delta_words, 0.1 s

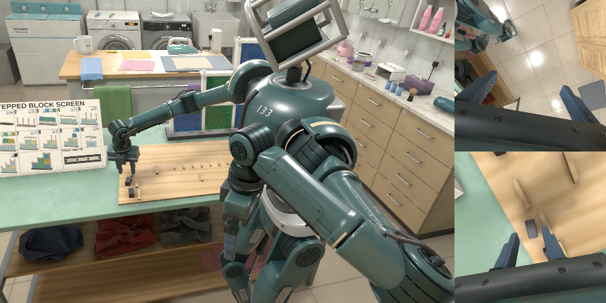R -349 781 1052, 0 98 18, 100 0 0, 40. L 61 482 463, 0 100 1, -35 1 -94, 110. Base. Camera 855, 4 53 85, 100 -7 0

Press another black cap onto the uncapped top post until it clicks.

R right 1 down 17 L right 0
